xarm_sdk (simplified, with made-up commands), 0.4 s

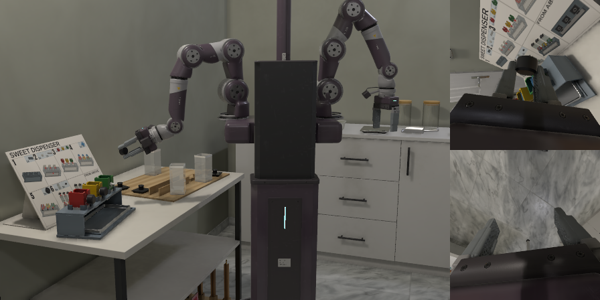R 52 -417 299, 0 0 -100, 92 40 0, 94. L -51 613 222, -14 89 -43, 12 -42 -90, 31. Base. Camera -1970 162 592, 98 3 -19, 3 -100 -1
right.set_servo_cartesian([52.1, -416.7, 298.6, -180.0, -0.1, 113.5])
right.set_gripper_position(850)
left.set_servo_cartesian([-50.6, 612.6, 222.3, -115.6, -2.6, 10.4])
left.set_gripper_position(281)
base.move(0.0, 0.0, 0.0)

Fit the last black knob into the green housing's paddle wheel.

right.set_servo_cartesian([52.0, -416.7, 298.7, -180.0, -0.1, 113.5])
left.set_servo_cartesian([-109.1, 611.3, 216.4, -116.1, -15.1, 22.4])
left.set_gripper_position(197)
base.move(0.1, -0.1, 0.0)
